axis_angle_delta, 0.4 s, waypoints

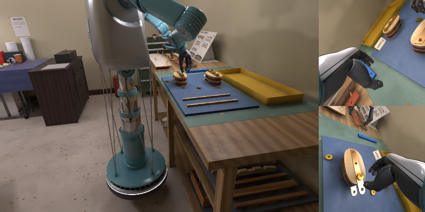R 334 -148 977, 0 0 -100, 88 47 0, 32, tips 15 23 124, 21 70 125, 4 71 125. L 429 135 1001, 0 0 -100, -85 53 0, 63, tips 15 -7 124, 22 -86 126, 4 -85 126. Base. Camera -218 -1164 1266, 32 85 -41, 93 -37 -5

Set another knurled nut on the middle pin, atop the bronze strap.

right position: 4.2 -5.9 -3.2; rotation: 0.97 0.22 0.07 0.1; gripper: 3.2; thumb: 0.0 0.0 0.0; index: 0.0 0.0 0.0; middle: 0.0 0.0 0.0
left position: 0.0 0.0 0.0; gripper: 6.4; thumb: 0.0 0.1 0.0; index: 0.0 0.0 0.0; middle: 0.0 0.0 0.0
base: 0.0 0.0 0.0
